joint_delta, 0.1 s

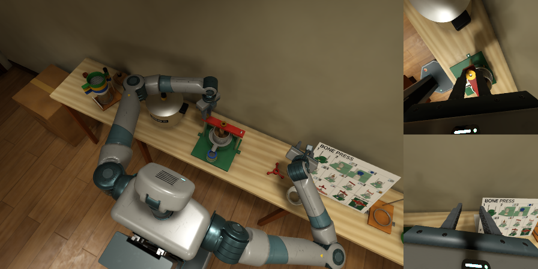R joints 38 63 -28 130 34 -83 -124, 645 -421 347, 81 -14 -57, -17 -99 0, 53. L joints 88 26 -86 93 88 -93 -42, 634 101 258, 0 0 -100, 94 -33 0, 27. Torso joints 781. Base. Camera -35 -141 1411, 43 16 -89, 44 -90 5

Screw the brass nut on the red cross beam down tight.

L499500501500500498156473 B500500500
